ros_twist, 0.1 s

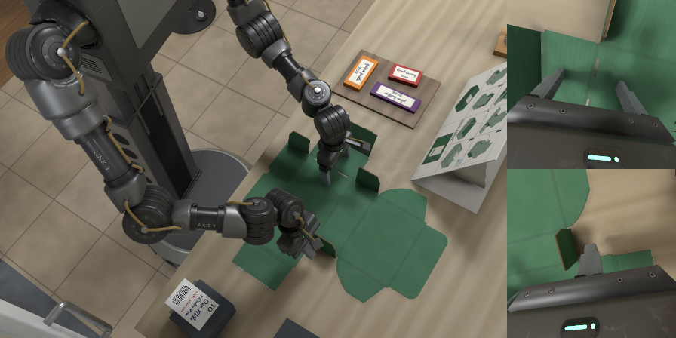R 577 -222 56, 37 -7 -93, -17 -99 0, 0. L 541 61 16, 14 -3 -99, -17 -99 0, 96. Base. Camera 713 -603 1265, -27 39 -88, 89 44 -8

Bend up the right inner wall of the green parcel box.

right_twist: {linear: {x: -0.159, y: -0.161, z: -0.010}, angular: {x: 0.04, y: 0.14, z: 0.00}}
right_gripper: {position: 0.000}
left_twist: {linear: {x: 0.000, y: 0.000, z: 0.000}, angular: {x: 0.00, y: 0.00, z: 0.00}}
left_gripper: {position: 0.096}
cmd_vel: {linear: {x: 0.000, y: 0.000}, angular: {z: 0.00}}
